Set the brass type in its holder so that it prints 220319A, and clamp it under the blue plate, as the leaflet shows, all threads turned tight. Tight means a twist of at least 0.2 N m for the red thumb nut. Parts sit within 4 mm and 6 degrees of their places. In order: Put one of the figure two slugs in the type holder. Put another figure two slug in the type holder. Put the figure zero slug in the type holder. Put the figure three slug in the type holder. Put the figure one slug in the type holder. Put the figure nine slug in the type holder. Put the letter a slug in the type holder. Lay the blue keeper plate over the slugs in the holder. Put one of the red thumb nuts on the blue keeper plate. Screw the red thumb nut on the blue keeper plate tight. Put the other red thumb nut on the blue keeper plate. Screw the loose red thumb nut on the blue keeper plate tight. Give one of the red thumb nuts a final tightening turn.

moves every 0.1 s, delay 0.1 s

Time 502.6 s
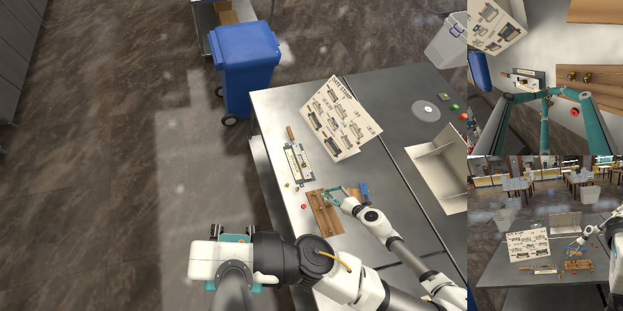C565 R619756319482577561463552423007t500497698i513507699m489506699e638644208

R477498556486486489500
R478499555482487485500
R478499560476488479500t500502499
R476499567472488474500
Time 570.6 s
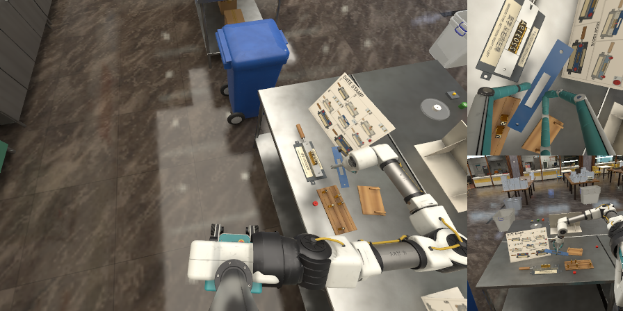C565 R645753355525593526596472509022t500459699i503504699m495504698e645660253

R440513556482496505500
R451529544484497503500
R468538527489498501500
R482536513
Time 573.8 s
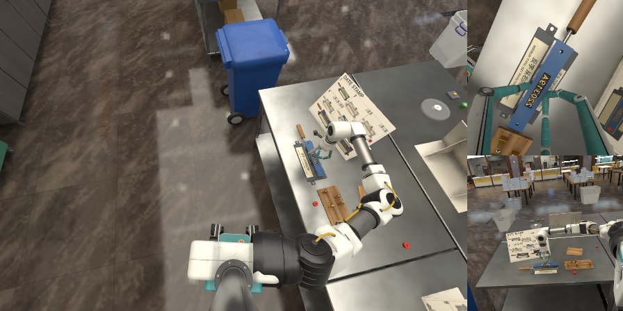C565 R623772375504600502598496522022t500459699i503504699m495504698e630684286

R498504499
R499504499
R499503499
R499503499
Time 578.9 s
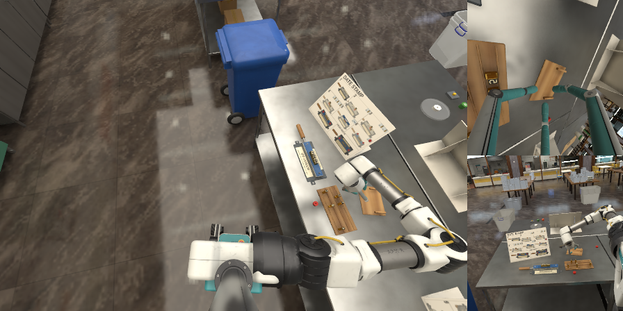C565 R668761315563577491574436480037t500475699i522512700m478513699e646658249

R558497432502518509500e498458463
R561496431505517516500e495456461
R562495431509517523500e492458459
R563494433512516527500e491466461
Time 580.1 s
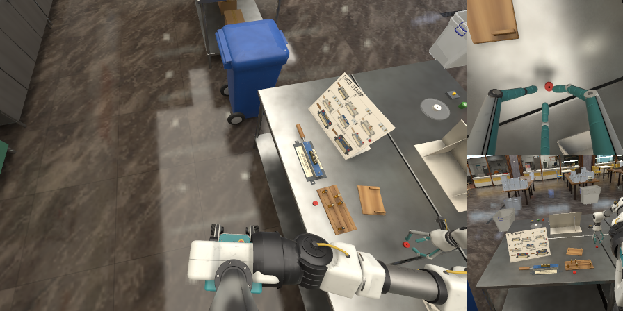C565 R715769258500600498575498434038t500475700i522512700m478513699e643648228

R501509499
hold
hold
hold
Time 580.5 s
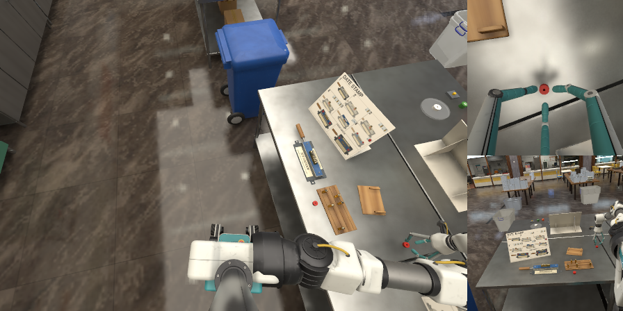C565 R718774257500600500575500434038t500475700i522512700m478513699e644652231

hold
R494504500t500501500i498499500m501499500
R494510500i499500500
R494517500
R495520500i501500500
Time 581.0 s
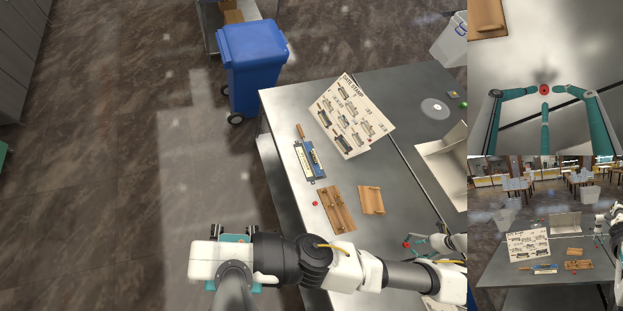C565 R718775257500600500575500434036t500475699i521512700m478512699e644653231

R495518500
R495514500
R495507500
hold
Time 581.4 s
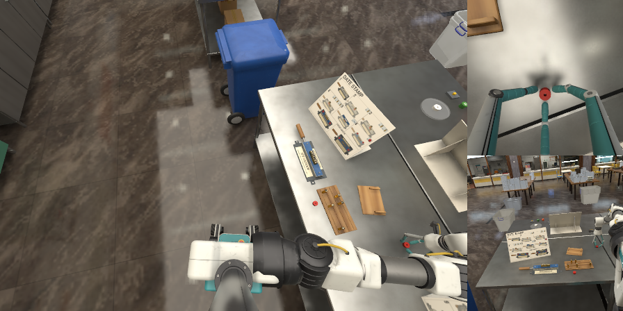C565 R717782257500600500575500434036t500476699i521512700m479512699e644656235

hold
Rt500503500i498499500m502499500
Rt500505500i496498500m504498500
hold
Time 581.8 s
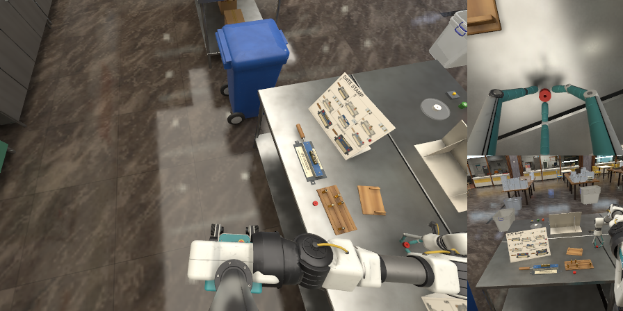C565 R718783257500600500575500434034t500477699i520511699m480511699e645657236

Rt500505500i496498500m504498500
Rt500505500i496498500m504498500
Rt500505500i496498500
Rt500501500i499500500m501500500
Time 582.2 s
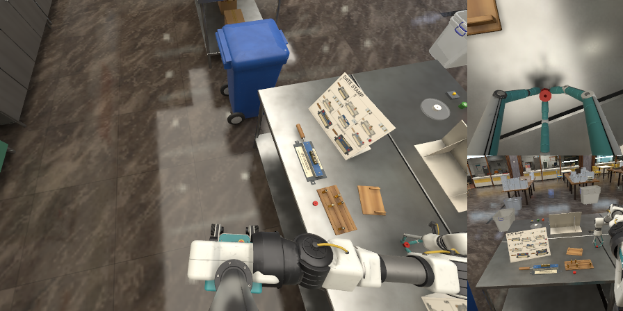C565 R718783257500600500575500434024t500482700i516509700m484509699e645657236

Rt500505498i493496497m507496497
Rt500510496i486492495m514492495
Rt500514495i482490493m517490493
hold
Rt500512496
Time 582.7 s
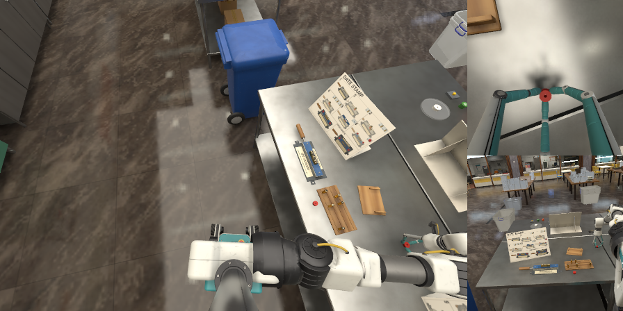C565 R718783257500600500575500434021t500484699i515509699m485509699e645657236

Rm516490494
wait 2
R495487500
R494475500499499500500
R491460502498496498500
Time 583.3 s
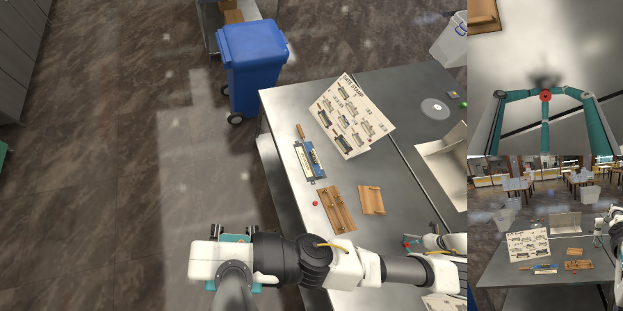C565 R717782257500600500575500434021t500484699i515509699m485509699e644657236

R488449505496491495500
R480447512494487490500e493455474
R469454524491483484500e492449483
R458463536488479479500e492449496
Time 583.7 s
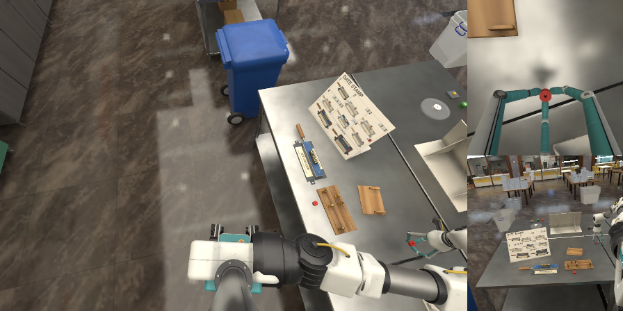C565 R715771258505600497579494439021t500484698i515509699m485509699e643646226

R451475548486477476500e495462509
R447486552485475474500
R445495554484473473500
R441499557483470473500
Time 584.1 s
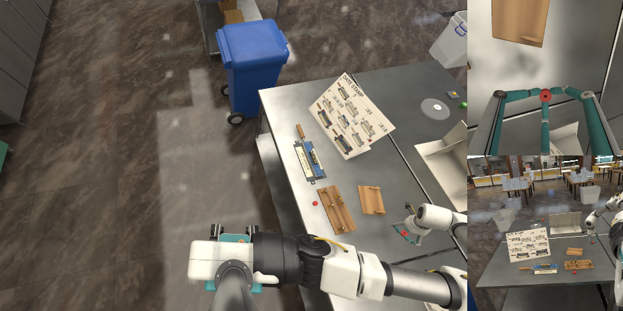C565 R701762271533593486586464465021t500484698i515509699m485509699e641631226

R439499561484467475500
R437498564485465481500
R437497564486464488500
R436497563485464494500
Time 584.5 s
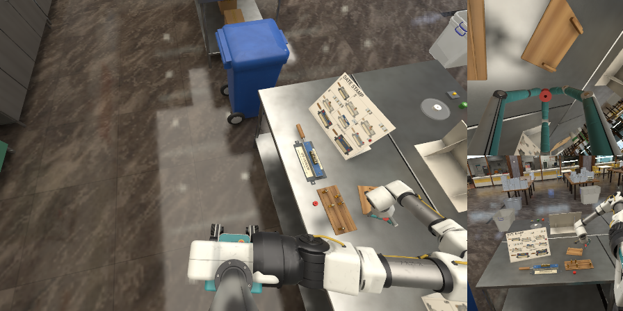C565 R686762287557581486582442499021t500484698i515509699m485509699e644637235

R436497561485463498500
R436498560485463502500
R437497559486463507500
R438496559487464515500
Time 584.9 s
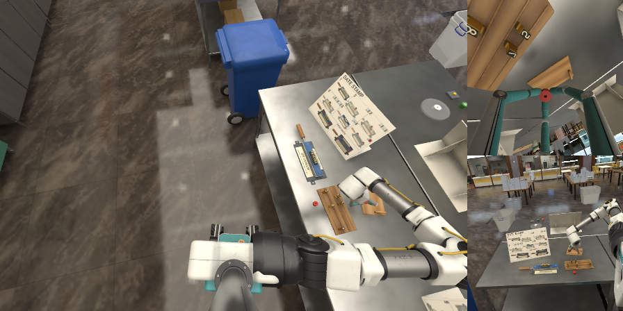C565 R665761310563578499570444544021t500484698i515509699m485509699e645649243

R440495560487464523500
R442495561487465530500
R443495562487466534500
R443495563488468536500
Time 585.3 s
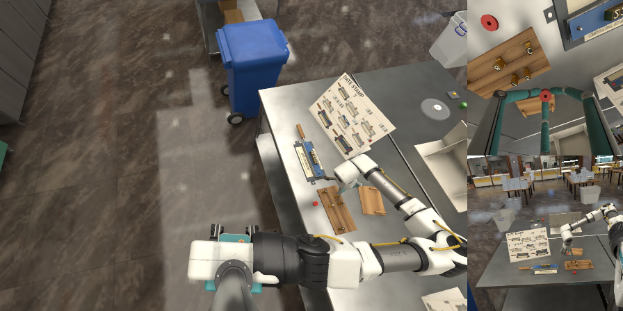C565 R645761329541591507558468575021t500484698i515509699m485509699e646657248

R445500562489471533500
R451510554491475526500e486546546
R460519541493480518500e485539542
R475523524496487510500
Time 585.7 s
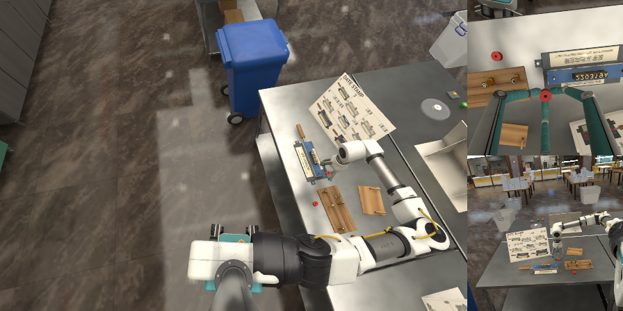C565 R627763347507600502538495592021t500484698i515509699m485509699e643670259

R486521511
R494514502500497502500
hold
R499501499501499500500
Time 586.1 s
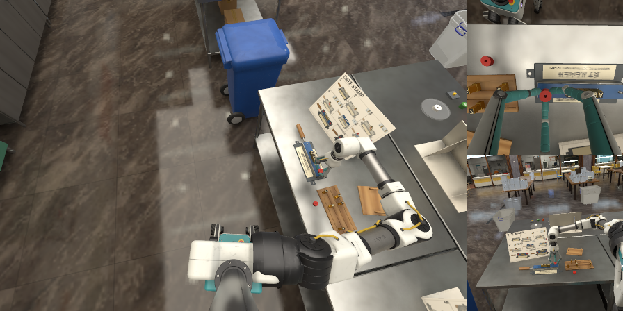C565 R622769351500600500530500595021t500484698i515509699m485509699e640677266

hold
hold
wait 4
R499500498
R500501497499500500500
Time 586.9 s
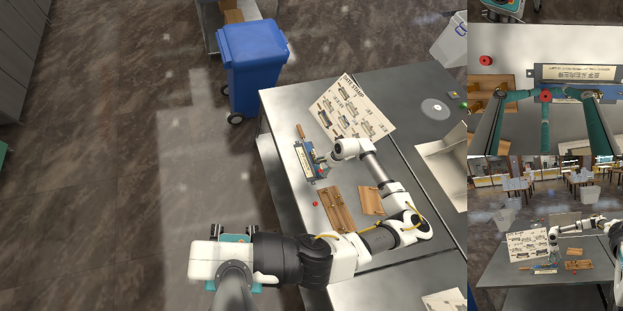C565 R622770352500600500530500596021t500484698i515509699m485509699e640677266

R501503496
R501504497
R500505498
R499505499
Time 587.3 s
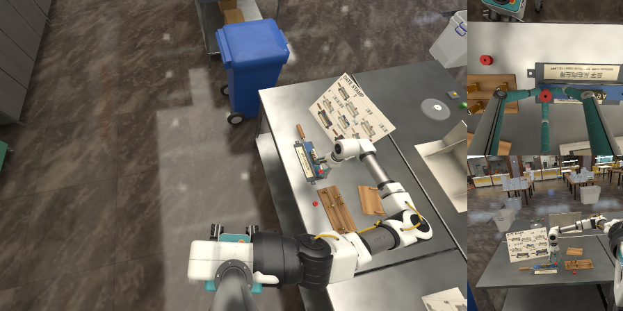C565 R622771351500600500530500596021t500484698i515509699m485509699e640677266

R499505499
R499505499
R499505499
hold
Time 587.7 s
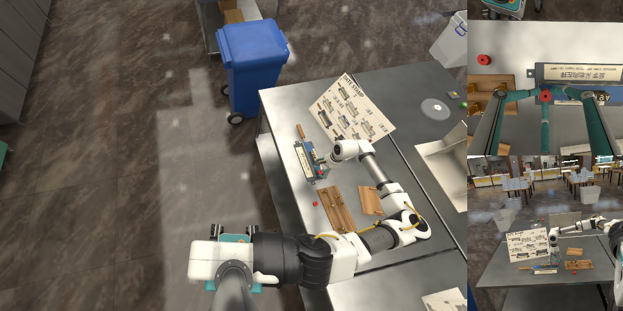C565 R623773351500600499530500596021t500484698i515509699m485509699e640678266

hold
R499498499
hold
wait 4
R498499499500524500500
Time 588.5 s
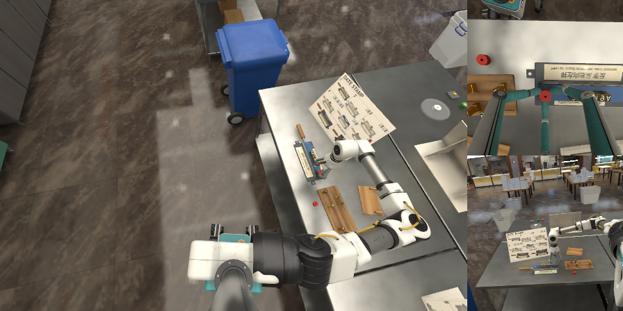C565 R623774351500600500530500596021t500484699i515509699m485509699e640678266

R498499499500548500500
R498499499500568500500
R498499499500576500500
R498499499500579500500
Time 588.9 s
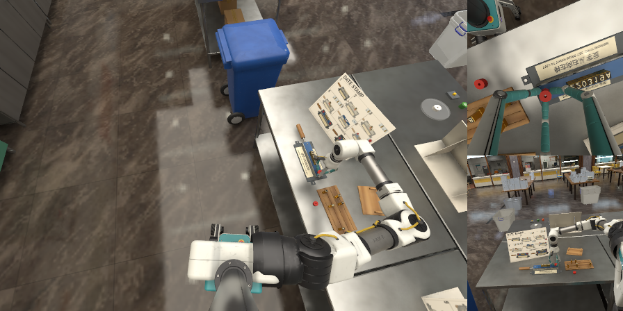C565 R623774351500600499570501571021t500484698i515508699m485509699e640678266

R498499499500580500500
R498499500500580500500
R498499500500580500500
R498499500500580499500
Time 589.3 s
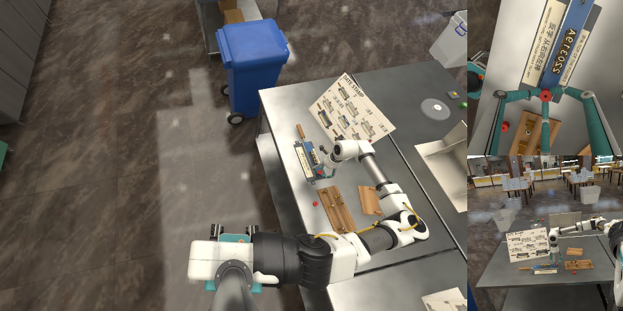C565 R622774351499600500600501494021t500484698i515508699m485509699e639679266

R499499499500580499500t500511497
R499499499500580500500
R499499499500580500500
R499499499500580500500
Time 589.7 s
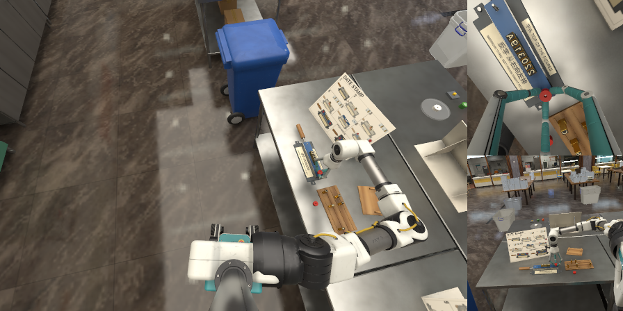C565 R623774351500600500568500427021t500484699i515508699m486509699e639680266

R499499499500580500500
R499499499500580499500
R499499499500580499500i482492494m515489494
R499499499500580500500
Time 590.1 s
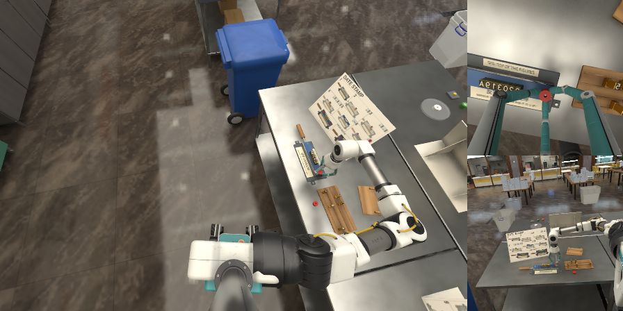C565 R623774351500600500489500401021t500484699i515508699m486509698e639681265

R499499499500581500500
R499499499500581500500
R499499499500581500500
R499499499500580500500
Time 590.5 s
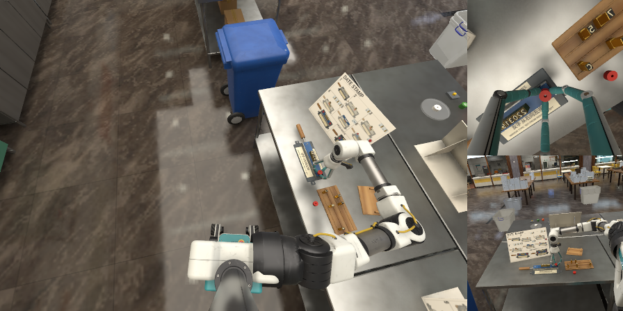C565 R623774351500600500412500453021t500484699i515508699m485509698e639682265

R498499499500580499500
R498499499500580499500
R498499498500580500500
R498499498501580500500
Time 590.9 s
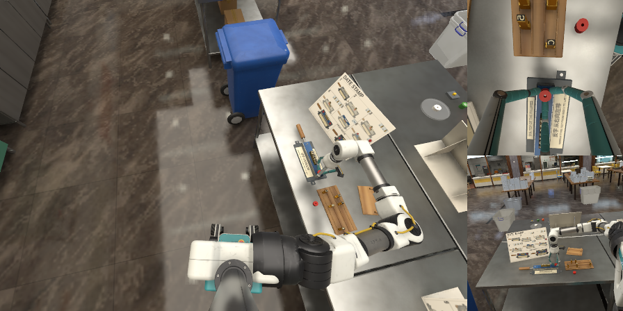C565 R623774351501600500407501536021t500483699i515508699m485508698e638684265

R498499498501576500500t500509498i486495496m512492496
R498499499500556500500t500503499i496498499m504497499
R499499499500533500500t500499500i501500500m500501500
Rt500499500i502500500m500501500
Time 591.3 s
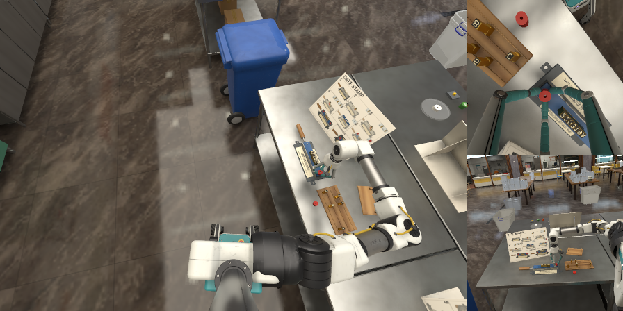C565 R623774351501600500451500587022t500483699i515509699m484508699e638685264

Rt500498500i502501500m499501500
Rt500498500i502501500m498500500
Rt500495500i504502500m496502500
Rt500495500i504503500m496502500
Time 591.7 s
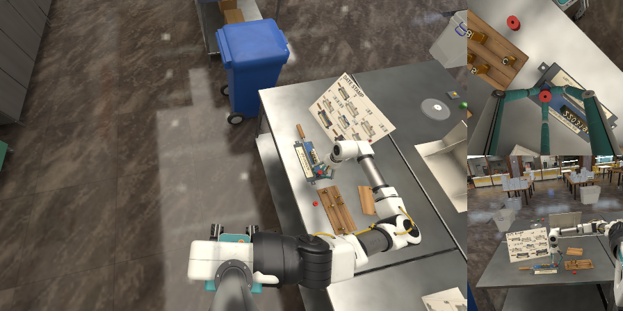C565 R623774351500600500463500593028t500480699i518509699m482510699e638686264

hold
hold
R499498499500496500500
R498498499500476500500
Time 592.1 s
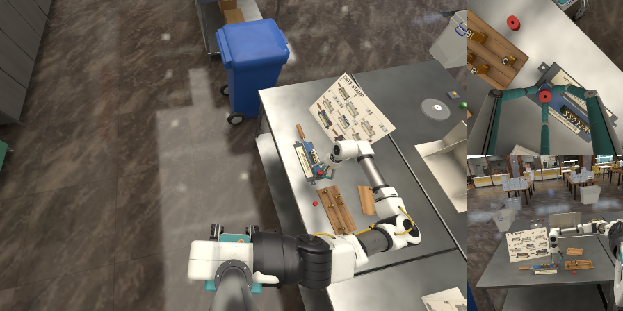C565 R623774351500600500462500593036t500476699i521512699m479512699e638686264

R498498500500452500500
R498498500500433500500
R499498500500423500500
R499498499500420500500
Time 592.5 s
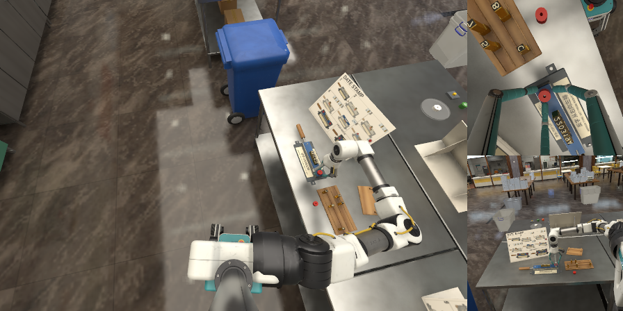C565 R622774351500600500423500564036t500476699i521512699m479512699e638685264

R499498499500418500500
R499499499500418500500
R499498499500418500500
R499498499500418500500
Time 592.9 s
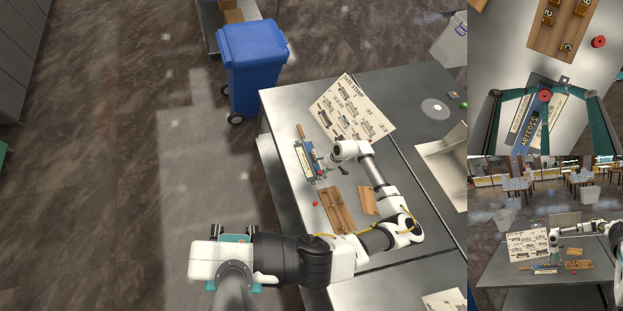C565 R622774351500600500402500482036t500476699i521512699m479512699e638683265

R499498499500418500500
R499499499501418500500
R499499499501418500500
R499498499501418500500
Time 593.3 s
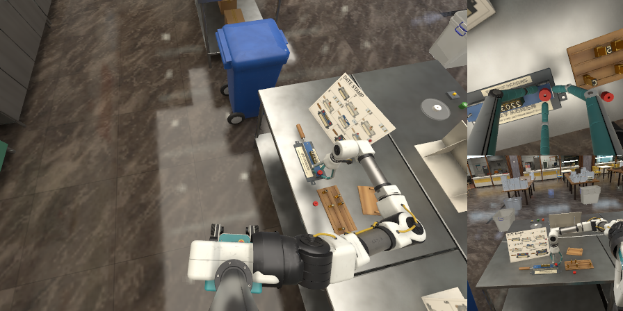C565 R623774351500600500451500413036t500476699i521512699m479512699e639682265

R499498499500418500500
R499498499500418500500
R499499499500418500500
R499499499500418500500
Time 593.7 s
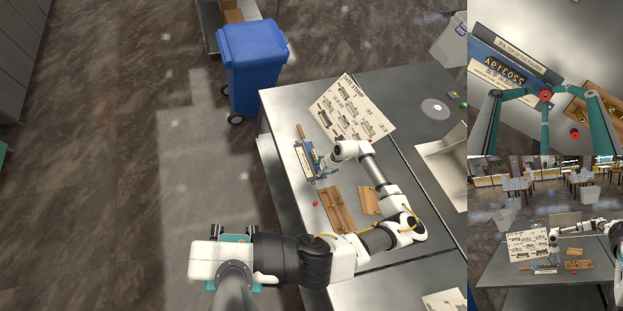C565 R623774351499600500536500407036t500476699i521512699m479512699e639681265

R499499499500418500500
R499498499500418500500
R499498499500418500500
R499498499500418500500
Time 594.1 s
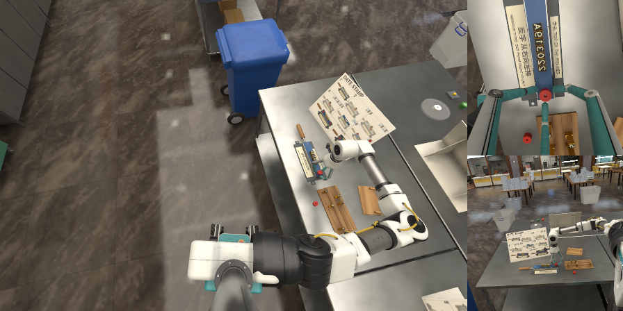C565 R623774351500600499595500469036t500476699i521512699m479512699e639680266

R498498499500417500500
R498499499500417500500
R499498499500418500500
R499498499500418500500
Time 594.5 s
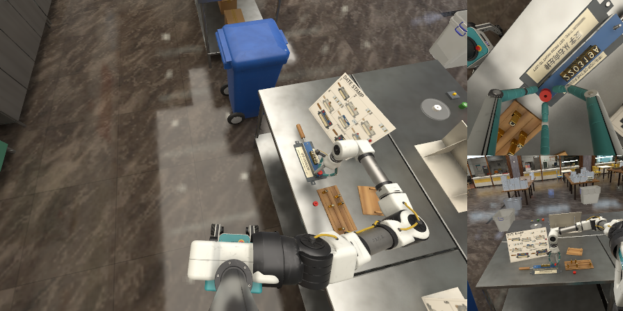C565 R623774351500600499584500554036t500476699i521512699m479512699e639679266

R499498499500422500500t500502500i498499500m502499500
R498499499500442500500t500504500i496498500m504498500
R498499499500466500500t500504500
Rt500504500i496498500m504498500
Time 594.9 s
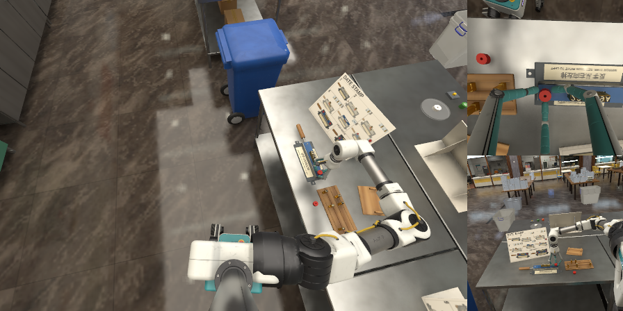C565 R623774351500600500523500597030t500479699i519511699m481511699e640678266

Rt500504500i496498500m504498500
R499498499t500504500m504498500
Rt500500501i496498500m499500500
Rt500503499i496498499m504497498
Rt500508497i490494496m511493496
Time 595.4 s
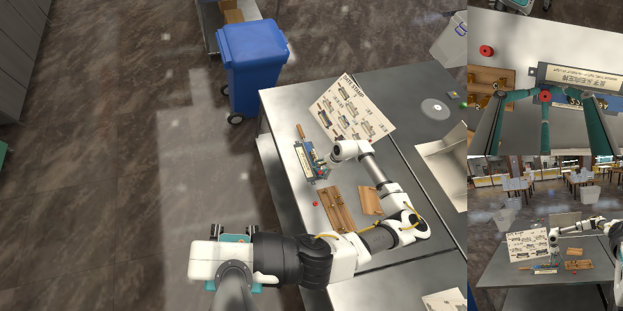C565 R623774351500600500516500599023t500482699i515509699m484509699e640678266

Rt500510496i489493495m514493495
Rt500509497m513493496
Ri489494496
Rm512493496
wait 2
R499498499500524500500
R499498499500549500500
R499498499500570500500
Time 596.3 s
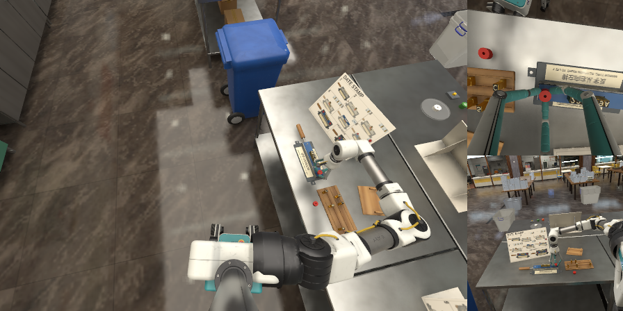C565 R623774351500600500526500597021t500483699i515508699m485509699e640678266

R499498499500578500500
R499498499500581500500
R499499499500581500500t500509497i486494495m512491495
R499498499500582500500t500511496i484493494m514489494
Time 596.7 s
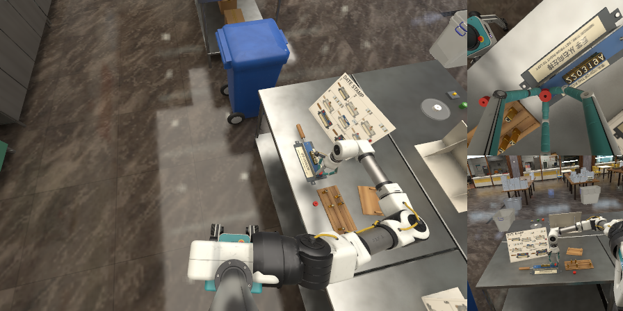C565 R623774351500600499583500556021t500483699i515508699m485510699e639679266

R499498499500582500500t500512496i482492494m516488494
R499498499500582499500m516489494
R499498499500582499500
R498498499500582499500
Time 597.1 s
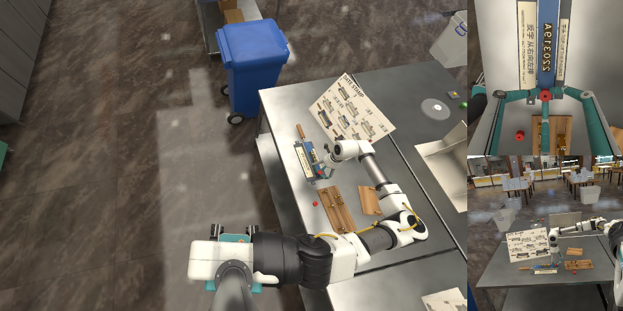C565 R623774351499600499592500462021t500484698i515508699m485509699e639680266

R498498498501582500500
R498498498501582500500
R498498498501582500500
R498498499500582500500
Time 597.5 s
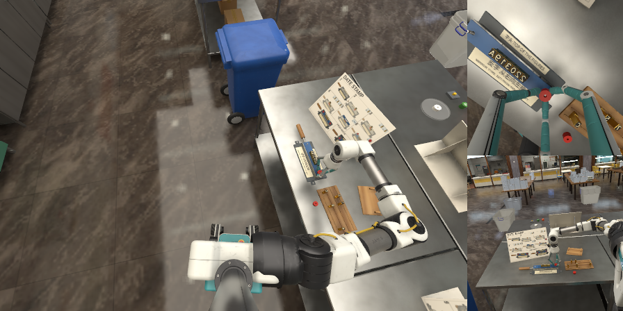C565 R623774351500600500529501404021t500483698i515508699m486509699e639681265

R498498499500583500500
R498498499500583500500
R498498499500582500500
R498498499500582500500
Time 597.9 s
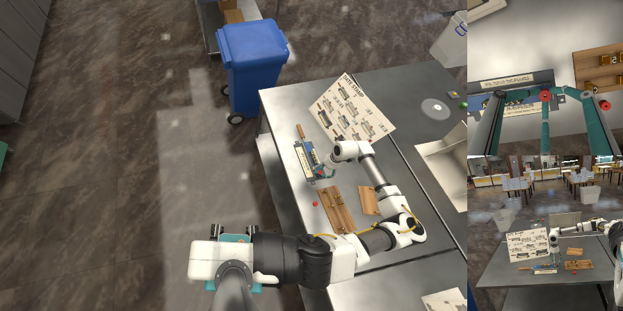C565 R623774351500600501444500417021t500483699i515508699m486509699e639682264

R498498499500582500500i481493493m515489494
R498498499500582500500
R498498499500582500500
R498498499500582500500
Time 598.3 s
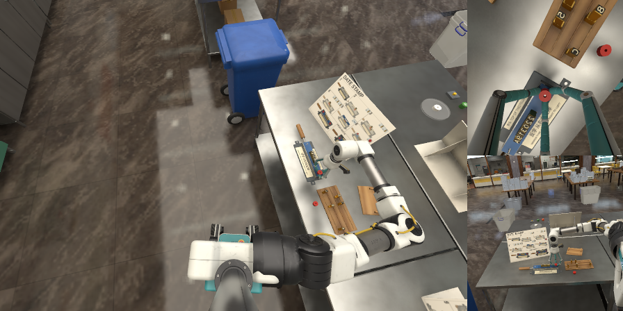C565 R622774351500600500401500490021t500483699i514508699m485508699e638683264

R498498500500582500500
R498498500500582500500
R499498500500578500500t500509497i487494495m512493495
R499498500500558500500t500503499i496498499m504498499
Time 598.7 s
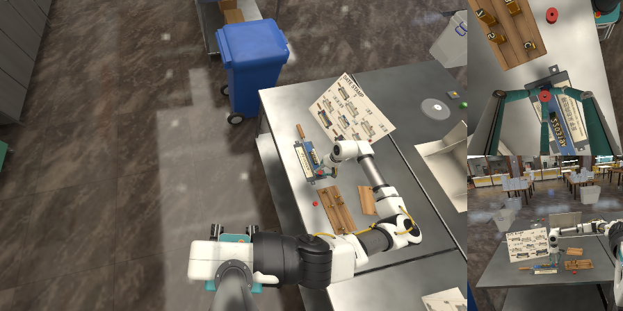C565 R622774351500600500429500570021t500483699i514508699m485508699e638685264

R499498499500534500500t500499500i501500500m499500500
R499498499500515499500t500499500i501501500m499500500
Rt500499500i501502500m498501500
Rt500498500i501502500m498501500
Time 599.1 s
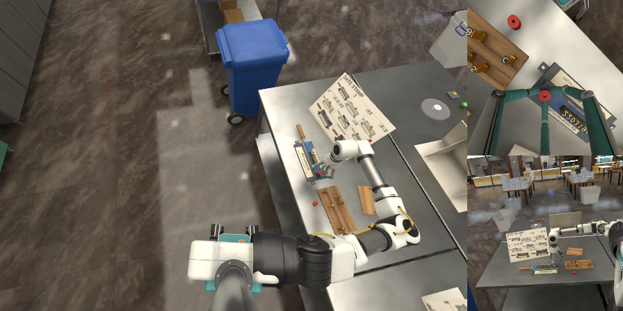C565 R622774351500600500462500592025t500481699i516508699m483509699e637686264

Rt500496500i504503500m496502500
Rt500495500i504503500m496502500
Rt500497500i504502500m497502500
hold
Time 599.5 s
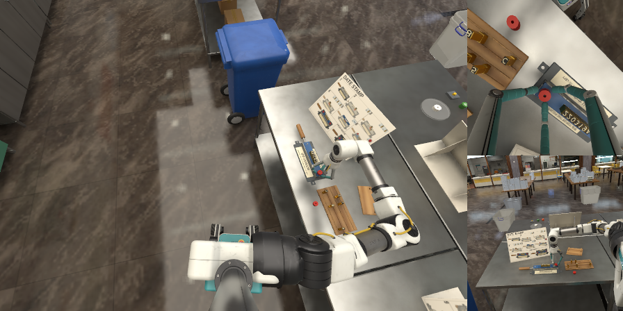C565 R623774351501600500462501593033t500477699i520511699m480511699e637686264

R499499499500496500500
R499498499500476500500
R499498499500452500500
R499498499500433500500
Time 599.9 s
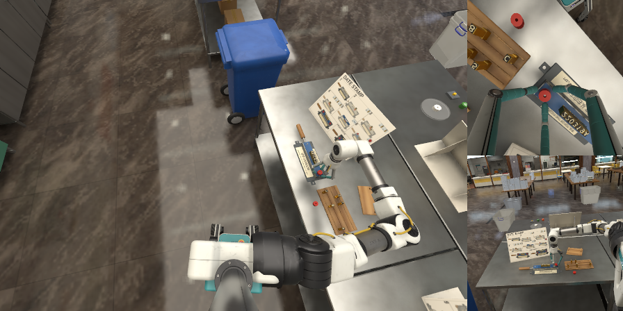C565 R623774351501600500452501588037t500475699i522512699m478512699e638686264

R498498499500423500500
R498498499500419500500
R499498499500418500500
R499498499500418500500
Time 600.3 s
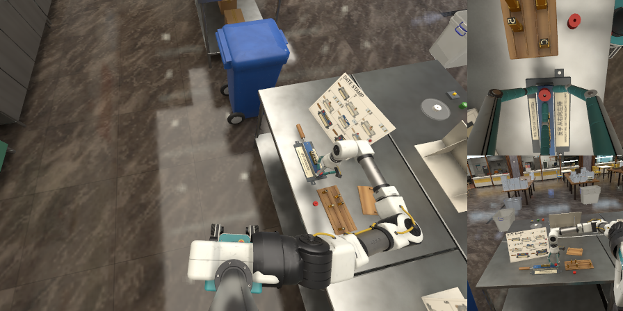C565 R622774351501600500403500526037t500475699i522512699m478512699e638684264

R499498499500418500500
R499498499500418500500
R499499499500418500500
R499499499500418500500
